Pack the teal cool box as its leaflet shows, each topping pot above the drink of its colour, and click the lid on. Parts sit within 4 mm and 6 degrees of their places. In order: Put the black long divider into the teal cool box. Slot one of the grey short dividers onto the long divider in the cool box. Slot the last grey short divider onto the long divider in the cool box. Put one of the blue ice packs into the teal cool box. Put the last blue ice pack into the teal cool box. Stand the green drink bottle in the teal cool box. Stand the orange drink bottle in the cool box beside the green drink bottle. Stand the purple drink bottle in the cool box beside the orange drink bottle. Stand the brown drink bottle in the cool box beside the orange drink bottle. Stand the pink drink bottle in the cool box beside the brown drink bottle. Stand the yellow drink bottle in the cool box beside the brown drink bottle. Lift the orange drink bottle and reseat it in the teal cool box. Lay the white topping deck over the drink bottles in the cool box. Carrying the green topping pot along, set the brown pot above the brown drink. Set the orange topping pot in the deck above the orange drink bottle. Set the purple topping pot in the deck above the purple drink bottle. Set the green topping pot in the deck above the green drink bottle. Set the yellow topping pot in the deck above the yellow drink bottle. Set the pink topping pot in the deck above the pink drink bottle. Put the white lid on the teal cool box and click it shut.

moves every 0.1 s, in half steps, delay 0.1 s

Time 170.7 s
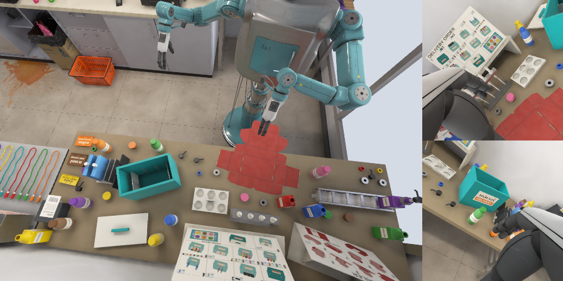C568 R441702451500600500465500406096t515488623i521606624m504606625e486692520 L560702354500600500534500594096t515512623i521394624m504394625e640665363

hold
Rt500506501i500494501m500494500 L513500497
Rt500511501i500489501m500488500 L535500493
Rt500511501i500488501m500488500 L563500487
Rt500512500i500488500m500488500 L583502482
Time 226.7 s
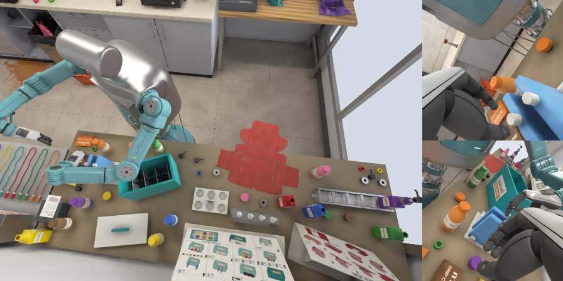C568 R282737347501600500596499474016t515531624i521562625m504562625e275705415 L329748321468595504487500401016t515475625i515431625m506456574e406715303

hold
L498516499
L499532497
L501538498
L501532498
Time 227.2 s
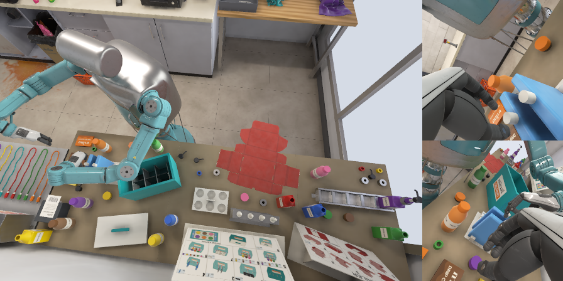C568 R282737347501600500596499474016t515531624i521562625m504562625e275705415 L329751321468595504487500401016t515475625i515431625m506456574e406716304

L500520500
hold
hold
hold
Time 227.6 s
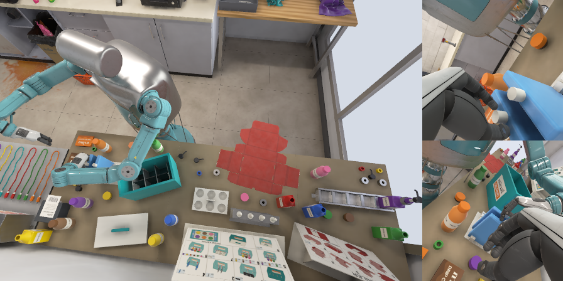C568 R282737347501600500596499474016t515531624i521562625m504562625e275705415 L329755321468595504487500401016t515475625i515431625m506456574e406718305

Lt501494500i500505500
hold
Lt500494500i500505500
Lt500495500i500506500
Lt499495500i500506500
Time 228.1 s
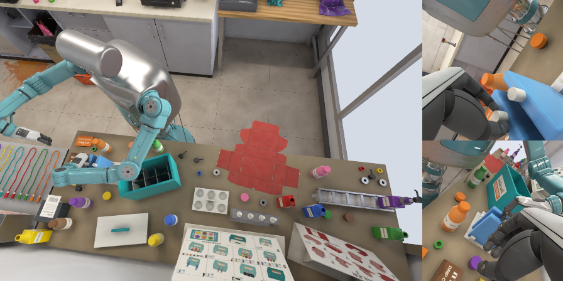C568 R282737347501600500596499474016t515531624i521562625m504562625e275705415 L329755321468595504487500401009t515470625i515436626m506456574e406718305

Lt500500499i501506500
Lt501487496i502513496m500500499
Lt503474490i505525489m500500497
Lt504463483i506533482
Lt504464483m500500497
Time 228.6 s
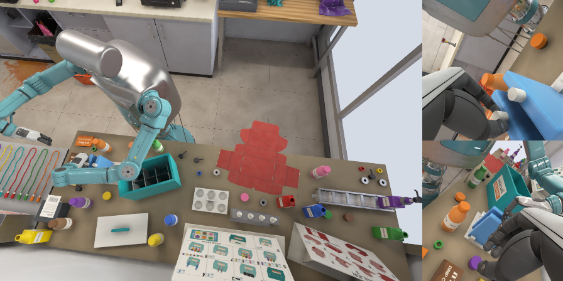C568 R282737347501600500596499474016t515531624i521562625m504562625e275705415 L329755321468595504487500401004t515468624i516441626m506456572e406718305

L500488500t504463482i507533482m500500497
L500470500t504469487i505527487m500500497
L498448499t502477491i503520491m500500497
L500428500t503473489i504524489m500500497e496464487
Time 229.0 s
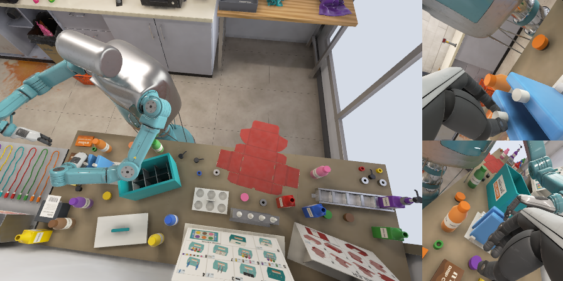C568 R282737347501600500596499474016t515531624i521562625m504562625e275705415 L329752321468595504487500401004t515467624i516441625m506456569e406717304

L500412500t503470487i505527487m500500497e492456485
L500402500t504467485i506531484m500500497e489448486
L500394500t505464483i506534482m500500497e490434484
L500388500e490424484
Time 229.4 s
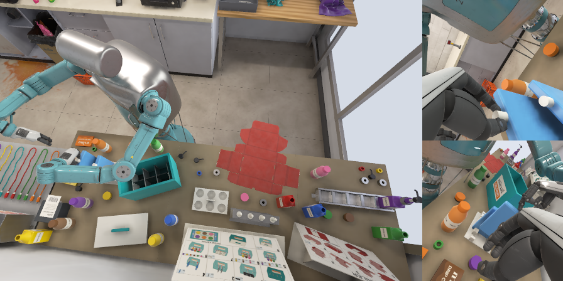C568 R282737347501600500596499474016t515531624i521562625m504562625e275705415 L329736321468595504487500401003t515467624i517441626m507456565e404709302

L502388501m500499498e491418487
L502388501i507533482e490418493
L504388500e497416496
L508388497e497416501
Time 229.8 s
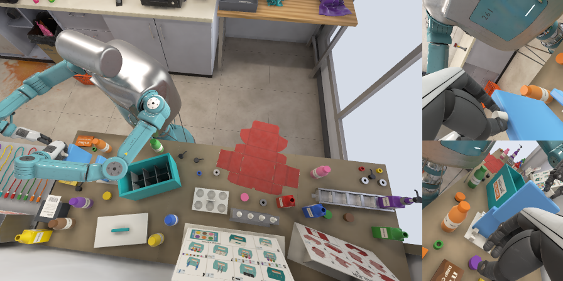C568 R282737347501600500596499474016t515531624i521562625m504562625e275705415 L329710321468595504487500401004t515466624i516441626m507455563e403692299

L522396491500496500500e518420496
L544410484500490500500e541438485
L569440474500486500500e568470472
L589478466500482500500
